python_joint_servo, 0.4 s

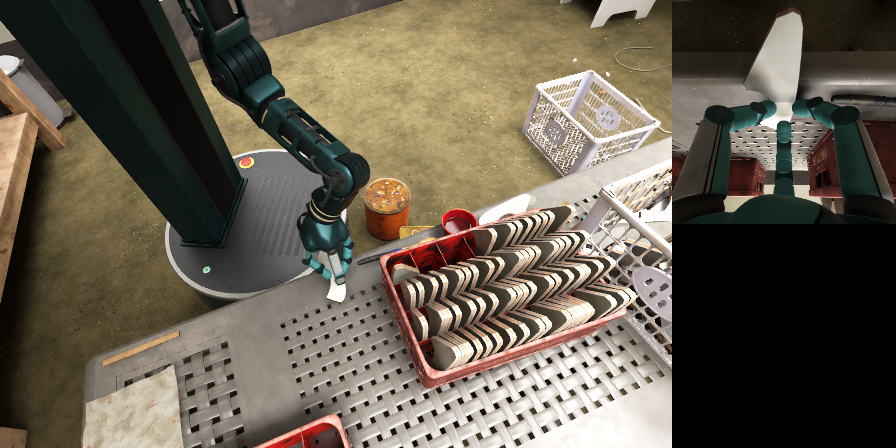R joints 35 2 70 -29 -90 -22, 280 -237 22, 16 -32 -93, 98 -1 18, 20, tips 0 -19 151, 17 10 151, -14 8 150. Torso joints 414. Camera 396 -575 697, -16 56 -81, 99 13 -10
arm.servo_j([0.615, 0.033, 1.222, -0.507, -1.578, -0.381])
arm.gripper.move(0.020)
arm.move_thumb(0.000, -0.019, 0.151)
arm.move_index(0.017, 0.010, 0.151)
arm.move_middle(-0.014, 0.008, 0.150)
torso.move(0.414)

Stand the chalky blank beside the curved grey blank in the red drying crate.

arm.servo_j([0.602, 0.007, 1.293, -0.516, -1.622, -0.377])
arm.gripper.move(0.053)
arm.move_thumb(0.000, -0.035, 0.152)
arm.move_index(0.030, 0.017, 0.153)
arm.move_middle(-0.030, 0.017, 0.152)
